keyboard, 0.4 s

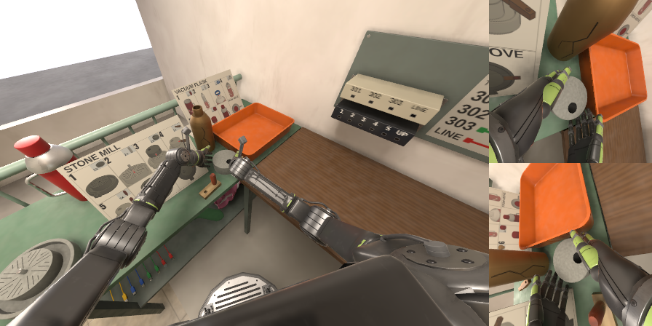R -96 558 524, -78 35 52, 62 60 51, 30, tips 56 104 74, 27 143 97, 5 154 102, -17 145 98, -39 121 88. L -110 551 531, 89 36 27, 45 -64 -62, 29, tips 56 -104 74, 27 -143 97, 4 -153 102, -17 -145 98, -40 -123 85. Base. Head -15 48. Camera 654, 0 75 66, 100 0 0

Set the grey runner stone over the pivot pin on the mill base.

R> a18 f3 w2 middle 0 1 -1 L> d18 f4 s2
